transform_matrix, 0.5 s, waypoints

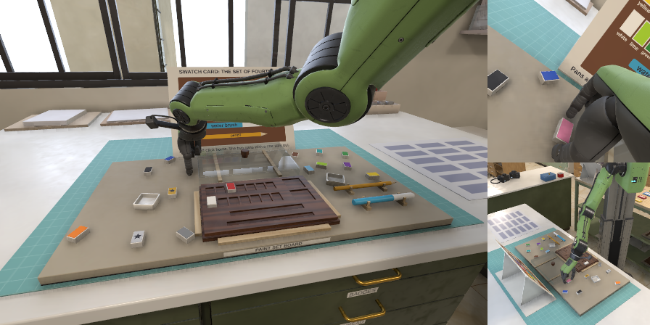R 525 -529 38, 3 -2 -100, 51 -86 3, 24, tips 15 19 124, 15 74 125, 7 43 74, -10 40 66. Camera 213 -9 337, 26 -86 -44, -96 -29 1
matrix: 0.860 0.510 0.028 0.525 0.510 -0.860 -0.015 -0.529 0.017 0.028 -0.999 0.038; gripper: 0.024; thumb: 0.015 0.019 0.124; index: 0.015 0.074 0.125; middle: 0.007 0.043 0.074; ring: -0.010 0.040 0.066

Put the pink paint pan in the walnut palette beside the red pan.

matrix: 0.860 0.509 0.029 0.526 0.509 -0.860 -0.017 -0.531 0.016 0.029 -0.999 0.038; thumb: 0.014 0.019 0.124; index: 0.015 0.075 0.126
